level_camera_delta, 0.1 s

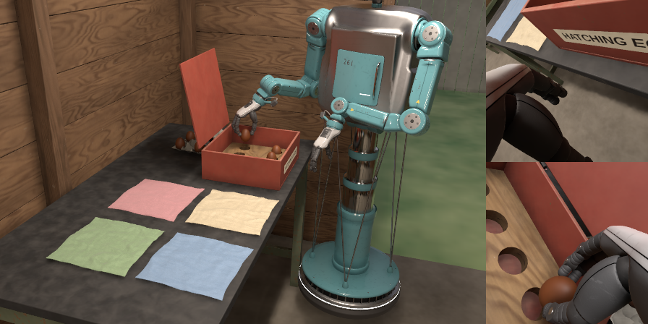R 20 708 1971, 1 100 -1, -99 1 -13, 37, tips 15 20 124, 21 71 125, 4 73 125. L 316 755 1774, 7 99 7, 67 -10 73, 96, tips 15 12 123, 21 -106 124, 4 -106 125. Base. Camera 1618, 1 39 92, 100 -1 0

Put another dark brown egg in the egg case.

R498516502500500500485t500510499i500495499m500497499 L500500500 B500500500
